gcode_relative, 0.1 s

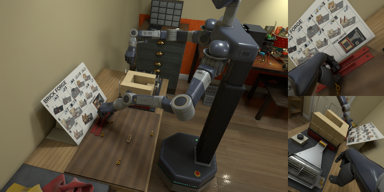R 591 -188 130, -6 0 -100, 0 100 0, 29, tips 15 17 124, 15 77 126, 6 44 74, -10 41 66, -21 39 60. L 621 340 38, 20 0 -98, -98 1 -20, 13, tips 15 -33 124, 24 -60 125, 6 -60 125, -10 -40 66, -21 -39 60. Base. Camera 282 1131 832, 12 -80 -59, -98 -20 8

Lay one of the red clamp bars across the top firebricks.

T1 G91 G1 X0.0 Y0.0 Z0.0 A0.0 B0.0 C0.0 S28.2
T2 G91 G1 X0.1 Y-0.5 Z-0.8 A0.0 B0.0 C0.0 S13.0
